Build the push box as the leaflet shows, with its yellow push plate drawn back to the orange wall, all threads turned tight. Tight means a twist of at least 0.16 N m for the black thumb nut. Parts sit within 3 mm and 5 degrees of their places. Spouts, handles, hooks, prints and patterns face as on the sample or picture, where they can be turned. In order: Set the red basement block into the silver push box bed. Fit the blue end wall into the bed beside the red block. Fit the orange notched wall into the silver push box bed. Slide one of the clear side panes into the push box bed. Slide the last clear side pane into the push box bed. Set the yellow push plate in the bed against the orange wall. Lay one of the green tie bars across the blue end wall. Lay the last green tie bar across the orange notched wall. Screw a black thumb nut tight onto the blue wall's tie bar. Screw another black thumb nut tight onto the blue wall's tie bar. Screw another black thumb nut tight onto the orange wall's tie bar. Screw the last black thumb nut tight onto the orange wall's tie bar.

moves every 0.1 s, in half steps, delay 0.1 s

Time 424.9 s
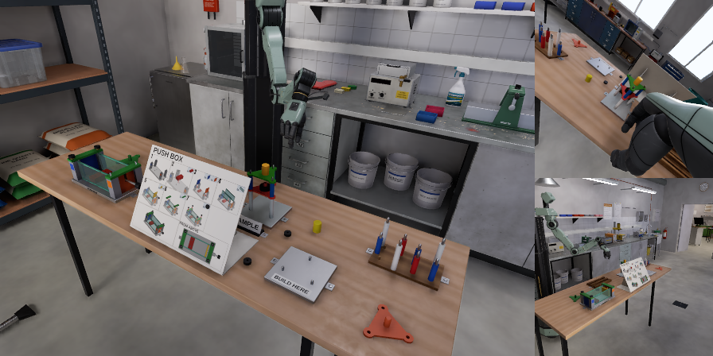C530 R533639571501600500452500412022t520527648i520585650m508552589r486548579e520619674

B514499503
B521499505
B527499506
B533500508
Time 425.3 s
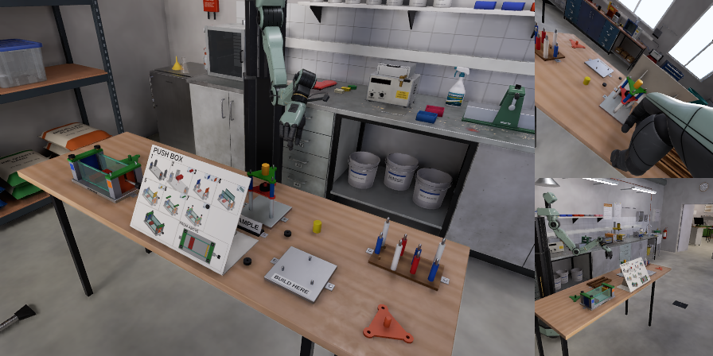C530 R532639564501600500451500413022t520527648i520585650m508552589r486548579e521619668

B539500508
B544500507
B548501507
B552501508
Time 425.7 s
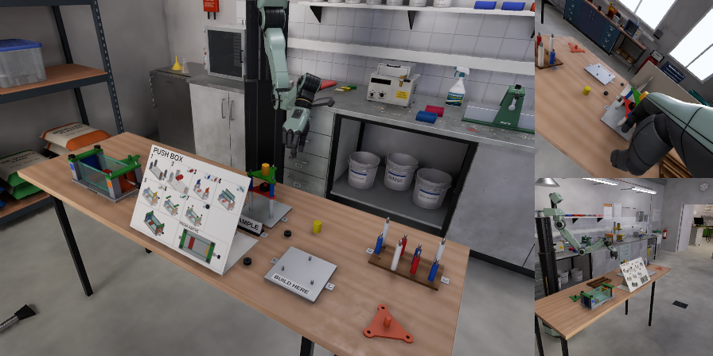C530 R535639543501600500452500412022t520527648i520585650m508552589r486548579e524619646

B556501505
B559501504
R500502498 B561501504
B562501503
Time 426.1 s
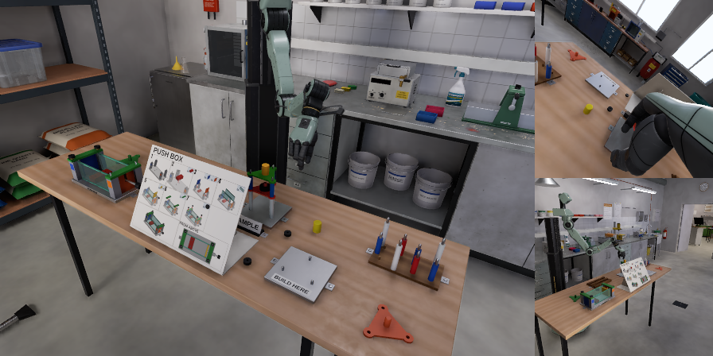C530 R540639517501600500452500412022t520527648i520585650m508552589r486548579e528619620

B563501502
B563501502
B562501501
B560501500
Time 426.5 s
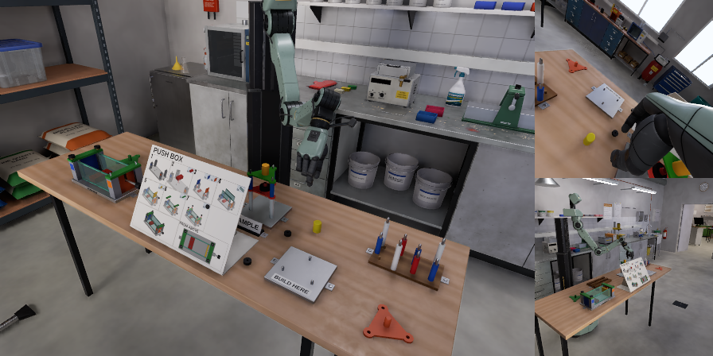C530 R545640489501600500453500412022t520527648i520585650m508552589r486548579e532619592

B558501499
B555501499
B552501499
B547501498
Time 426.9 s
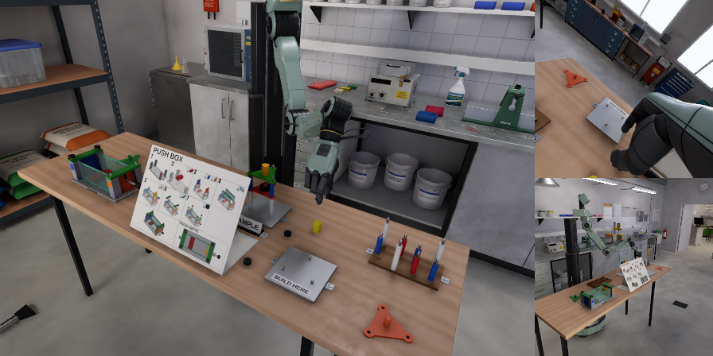C530 R549640467501600500453500412022t520527648i520585650m508552589r486548579e535619573

B542501498
B538501498
B532501498
B526501497
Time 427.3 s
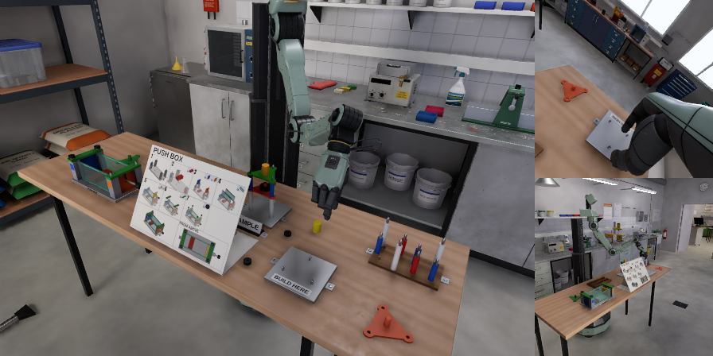C530 R552640448501600500453500412022t520527648i520585650m508552589r486548579e539619551

B520501497
B513501498
B506501499
hold
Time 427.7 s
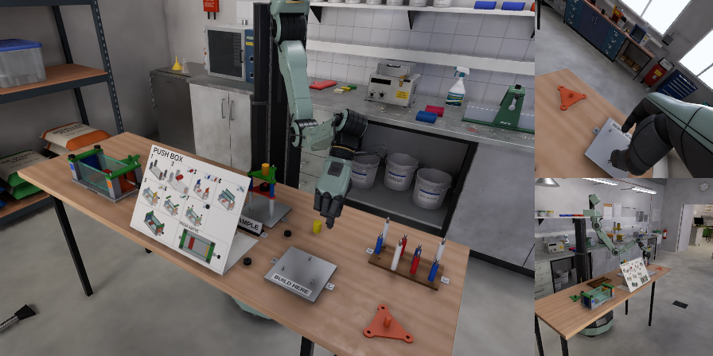C530 R552640441501600500452500412022t520527648i520585650m508552589r486548579e539619545

hold
hold
hold
hold
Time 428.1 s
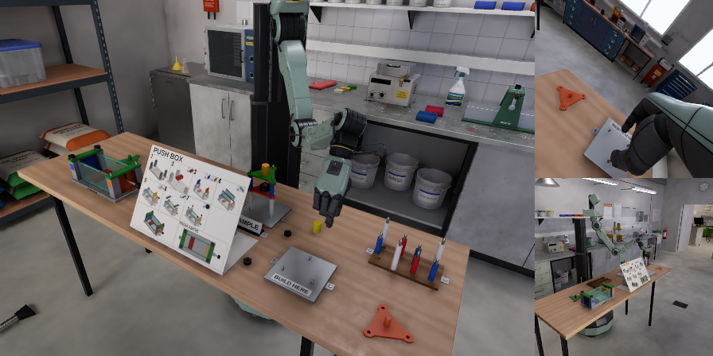C530 R552639442501600500452500412022t520527648i520585650m508552589r486548579e539619545

hold
hold
hold
hold
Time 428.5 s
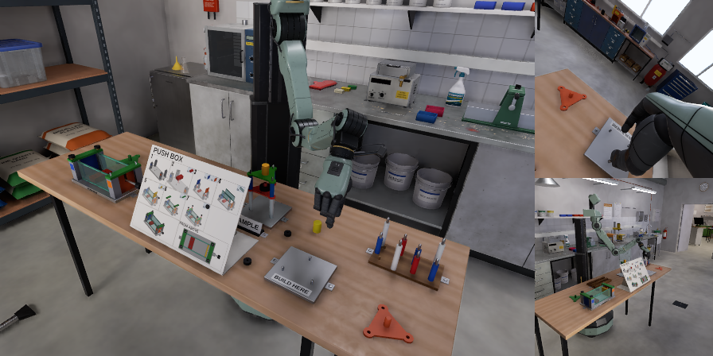C530 R552639442501600500453500412022t520527648i520585650m508552589r486548579e540619545

B500500500
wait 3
R488506512500504500500
R476514526500506500500
R462524542500510500500
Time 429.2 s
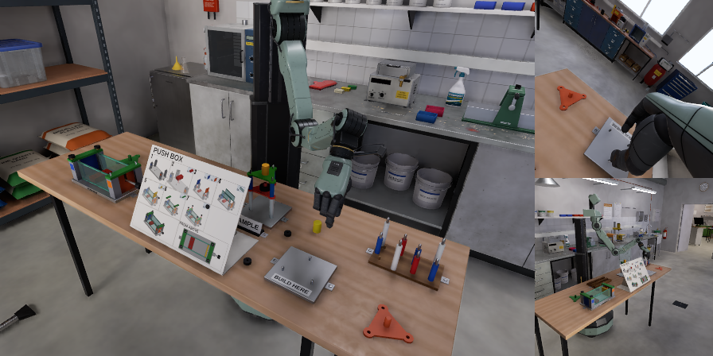C530 R551640443501600500451500413022t520527648i520585650m508552589r486548579e538621547

R450530554500514500500
R442534562500518500500
R440534564502518502500
R440536564502516502500
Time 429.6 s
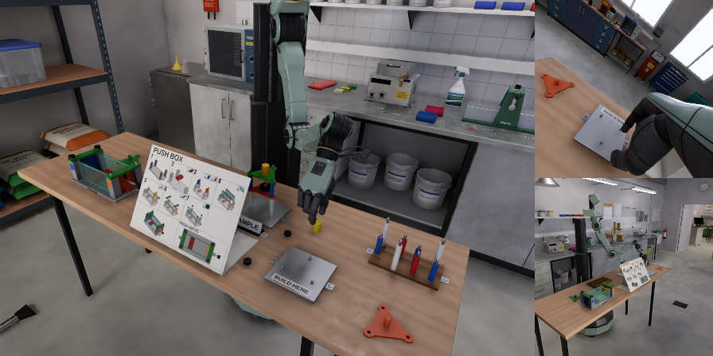C530 R541646454501600499443500418022t520527648i520585650m508552589r486548579e534627556

R442538564502516502500
R446542560502516502500
R450544552500516500500
R460548542500512500500
